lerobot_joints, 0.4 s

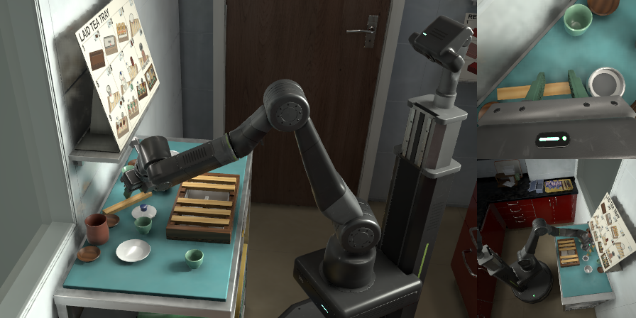R joints 22 37 77 -35 49 72, 582 -371 33, 16 -53 -83, -96 -28 0, 40. Torso joints 247. Base. Camera 884 890 927, -39 -76 -52, -90 44 2
{"j1.pos": 21.8, "j2.pos": 37.4, "j3.pos": 76.7, "j4.pos": -34.9, "j5.pos": 49.2, "j6.pos": 71.6, "grip.pos": 37, "t1.pos": 246.6, "forward.pos": 0.0, "left.pos": 0.0, "turn_left.pos": 0.0}

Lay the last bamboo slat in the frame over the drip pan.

{"j1.pos": 20.6, "j2.pos": 37.7, "j3.pos": 75.7, "j4.pos": -34.4, "j5.pos": 53.8, "j6.pos": 76.4, "grip.pos": 37, "t1.pos": 246.6, "forward.pos": 0.0, "left.pos": 0.0, "turn_left.pos": 0.0}
